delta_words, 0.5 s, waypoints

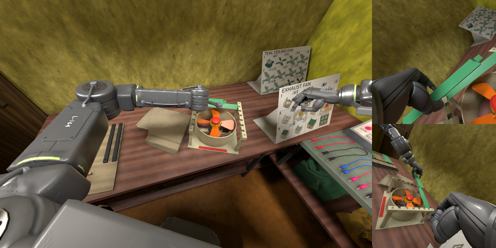R 404 331 362, -28 95 13, -60 -27 75, 0, tips 18 37 68, 15 40 104, 5 36 63, -8 34 56, -18 32 50. L 69 398 501, 3 92 38, -10 38 -92, 13, tips 13 -22 104, 13 -56 105, 6 -38 54, -8 -35 48, -18 -34 44. Base. Head 14 49. Camera 1413, 0 75 66, 100 0 0

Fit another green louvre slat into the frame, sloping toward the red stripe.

R right 0t500500501i500500501m500500500r500500500l500500500 L right 101 down 34 away 21 tipnear 1 cw 3 close 13t501492498i501508498m500500500r500500500l500500500 B500500500
